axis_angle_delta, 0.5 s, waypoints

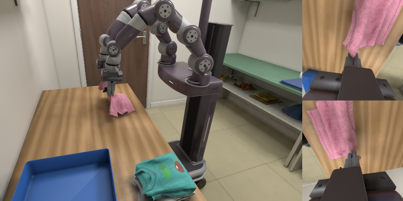R 508 -99 931, 10 1 -100, 100 0 10, 3. L 510 95 930, 11 -2 -99, -99 1 -11, 6. Base. Camera 649 942 1326, -35 -82 -45, -93 37 5

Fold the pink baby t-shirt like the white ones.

right position: 3.7 -0.1 -3.4; rotation: -0.07 1.00 0.00 0.3
left position: 3.8 -0.1 -3.3; rotation: 0.03 1.00 -0.08 0.6; gripper: 0.5
base: 0.0 0.0 0.0
